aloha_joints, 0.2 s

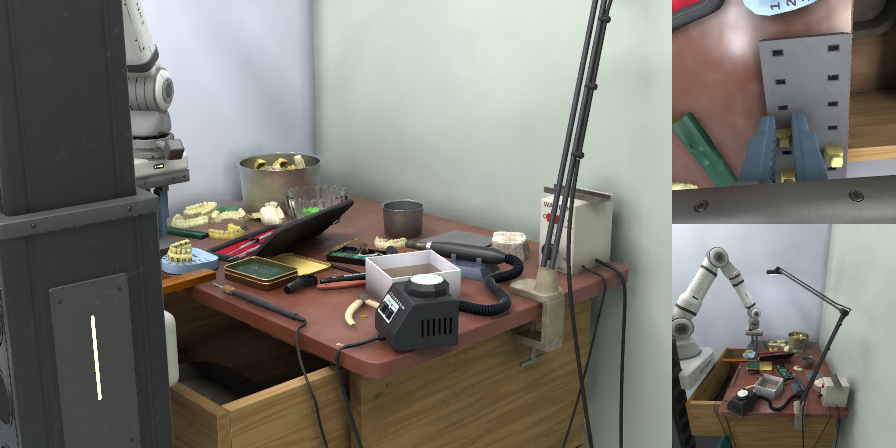R joints 50 27 126 1 27 -55, 329 -322 33, 0 0 -100, -8 100 0, 12. Torso joints 421. Base. Camera -1098 339 469, 78 -56 -27, -58 -81 -2
[0.877, 0.477, 2.192, 0.011, 0.472, -0.965, 0.11, 0.421, 0.000, 0.000, 0.000]

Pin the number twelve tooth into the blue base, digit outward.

[0.877, 0.468, 2.193, 0.011, 0.481, -0.965, 0.00, 0.421, 0.000, 0.000, 0.000]
